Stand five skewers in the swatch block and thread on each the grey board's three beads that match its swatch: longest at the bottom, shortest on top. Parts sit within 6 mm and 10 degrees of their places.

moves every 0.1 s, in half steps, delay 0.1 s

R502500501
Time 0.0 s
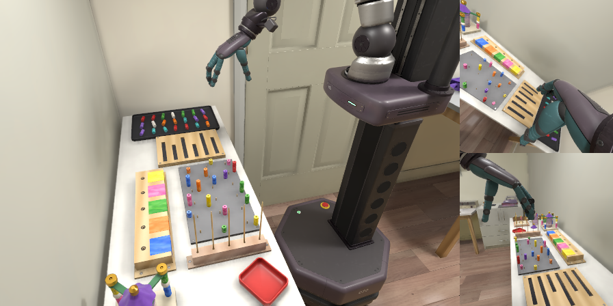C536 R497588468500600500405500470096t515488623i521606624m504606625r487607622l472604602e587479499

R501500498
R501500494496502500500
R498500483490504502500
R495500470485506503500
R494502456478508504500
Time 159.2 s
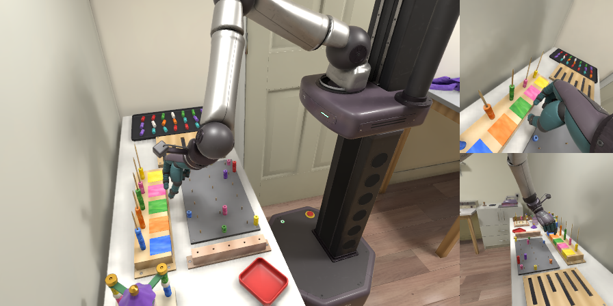C536 R459632393470594483451500587011t515528624i515565625m507544574r490540566l479539559e500526444

R619518497e503504477
R616518498e504506471
R614518499
R599516501
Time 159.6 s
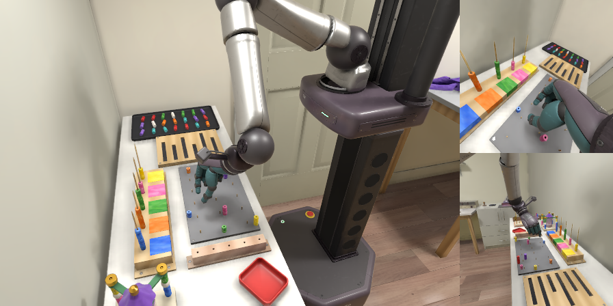C536 R480635392470594483451500587011t515528624i515565625m507544574r490540566l479539559e501526440

R584512499
R561508501
R542506502
R523508503
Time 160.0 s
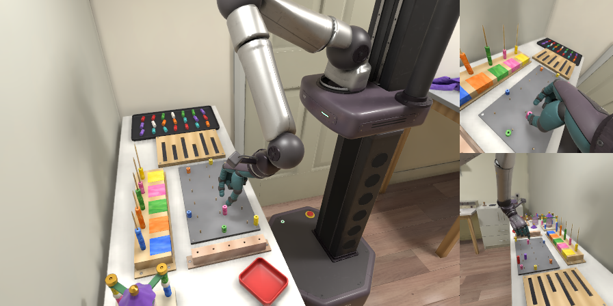C536 R494638392470594483452500587011t515528624i515565625m507544574r490540566l479539559e503527434

R509510505
R501510507
R499508506
hold
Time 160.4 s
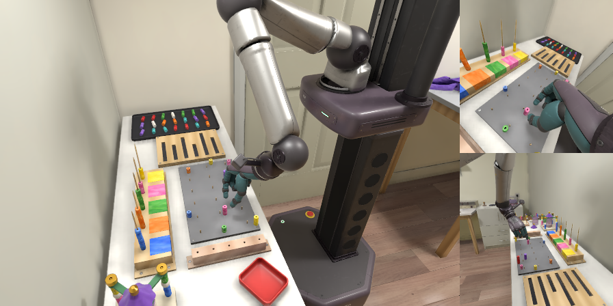C536 R496639392470594483452500587011t515528624i515565625m507544574r490540566l479539559e503528432

hold
hold
R496506500
R492512498
R488520496
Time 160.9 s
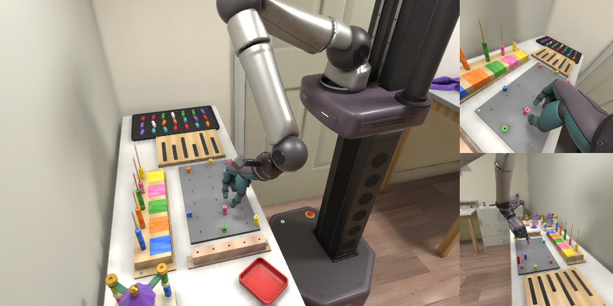C536 R496640392470594483452500587011t515528624i515565625m507544574r490540566l479539559e502529432

R489526494
R491528495
R495526497
R496518500
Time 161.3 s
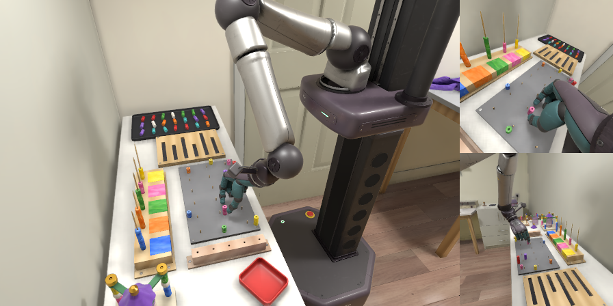C536 R494645391470594483452500587011t515528624i515565625m507544574r490540566l479539559e502532431

R499510502
R501504503
hold
hold
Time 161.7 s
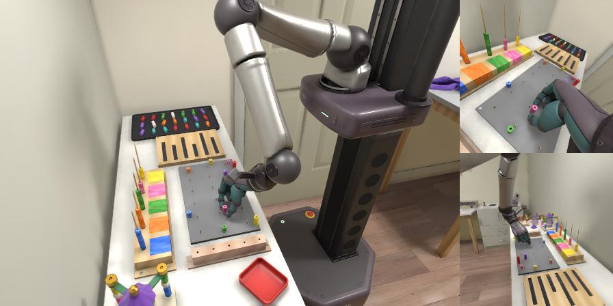C536 R493647391470594483452500587011t515528624i515565625m507544574r490540566l479539559e501534430

hold
Rt500505500i500496500
hold
Rt500505500i500496500
Rt500505500i500495500
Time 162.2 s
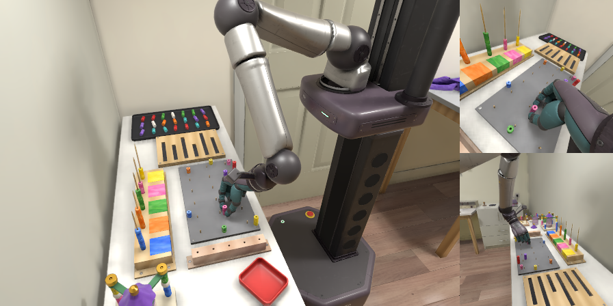C536 R493647391470594483452500587006t515532624i516562625m507544574r490540566l479539559e501534430

Rt500504500
Rt500505500i501495500
Rt500504499i500496499
Rt500507497i501493497m500500497r500500497l500500498
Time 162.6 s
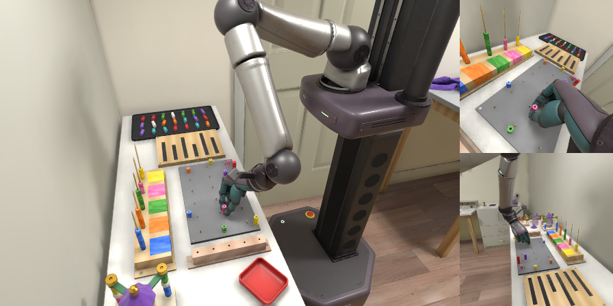C536 R493647391470594483452500587002t515535625i516559626m507544574r490540566l479539559e501534430

R501496503
R501488503t501509497i502491497m500500497r500500497l501500497
R501474503t501509498m500500497r500500497
R502460501i501492498m500500497r500500497l501500498e502476517
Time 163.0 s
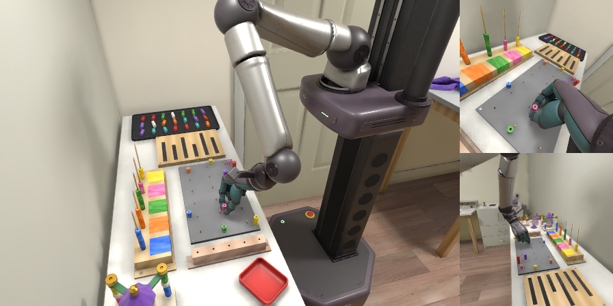C536 R493646391470594483452500587001t515536624i516558625m507544571r490540563l479539556e501534430

R498444504m500500497r500500497l500500498
R488428505
R469422511i501491498m500500497r500501498l500501498
R443424517
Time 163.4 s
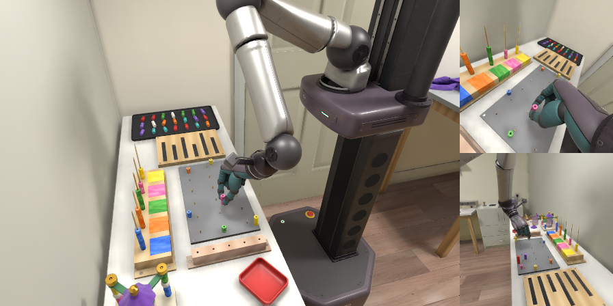C536 R492636391470594483452500587000t515536625i516559626m507544567r490540560l479540554e502527434

R421432526
R405440529m500501499r500501499l500501499
R403446530
R401448529
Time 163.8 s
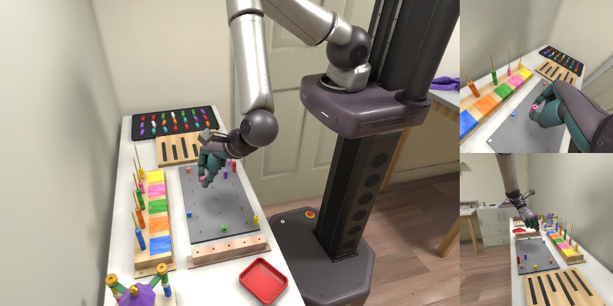C536 R477624395470594483452500588001t515536625i516558626m507545565r490541558l479541552e505518444

R400448531e505484550
R400448531e502490547
R400448531
R400448531
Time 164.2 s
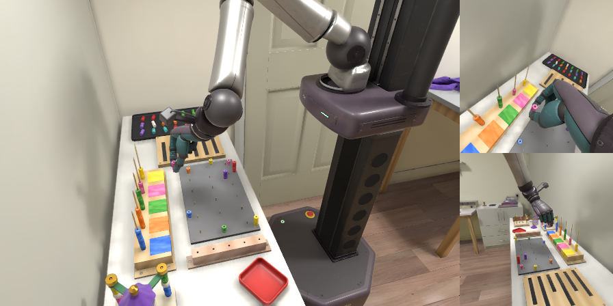C536 R459615400470594483452500587001t515536625i516558626m507545565r490542558l478541552e506514453

R408452528
R421458526
R438466519
R454474514
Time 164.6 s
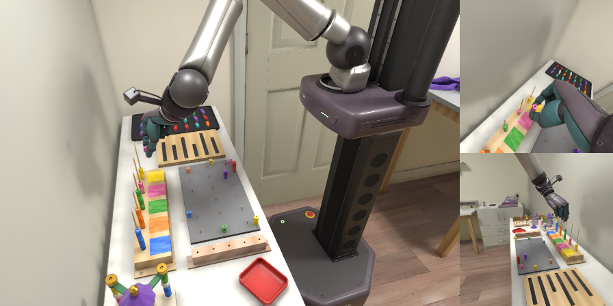C536 R443607405470594483452500588001t515536625i516558626m507545565r490542558l478541552e506513458

R472486510
R486500509
R495508509
R499510506
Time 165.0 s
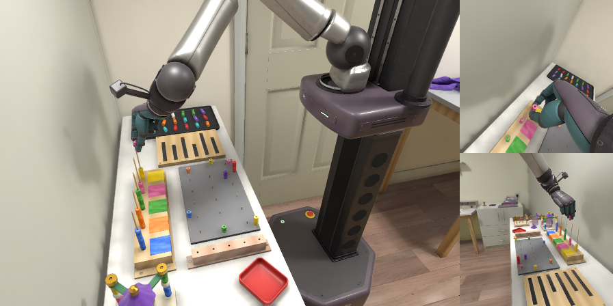C536 R438605406470594483451500587001t515536625i516558626m507545565r490542558l478541552e506514459

R502506505
hold
R501500503
hold
hold
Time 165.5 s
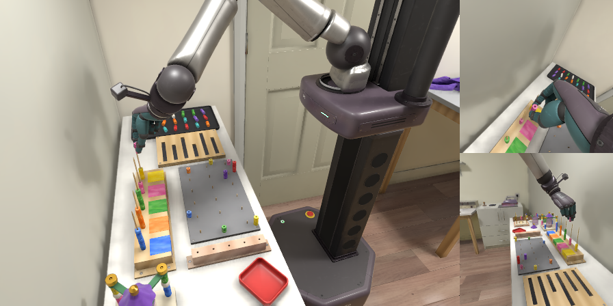C536 R438607407470594483452500587001t515536625i516558626m507545565r490542558l478541552e505514460

hold
R491502495
R480504491
R480508491
R487508495
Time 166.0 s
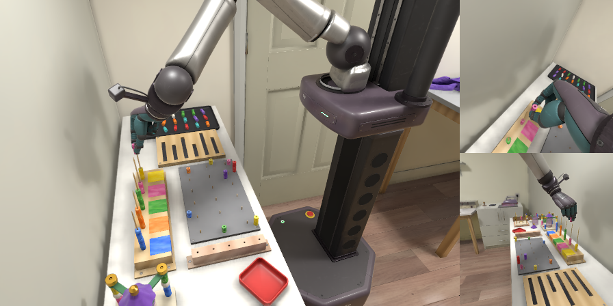C536 R436607406470594483452500588001t515536625i516558626m507545565r490542558l478541552e504516459

R496508498
R502510501
R502512501
R501516503
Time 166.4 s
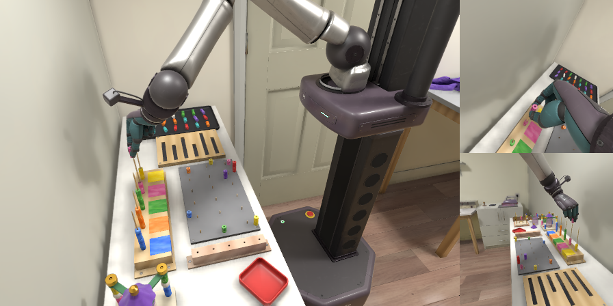C536 R434609405470594483452500587001t515536625i516558626m507545565r490542558l478541552e503517458

R501524503
R504532502
R504544502
R504554500
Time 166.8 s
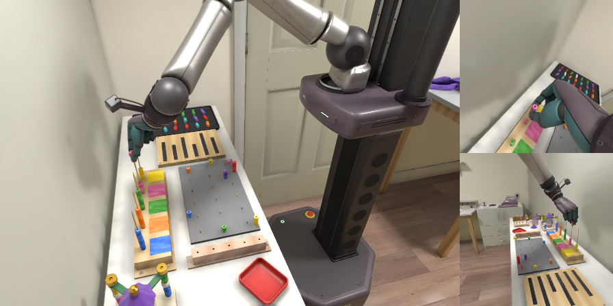C536 R434613406470594483452500587001t515536625i516558626m507545565r490542558l478541552e502520457

R504562500
R504564500
R504556502
R504544502
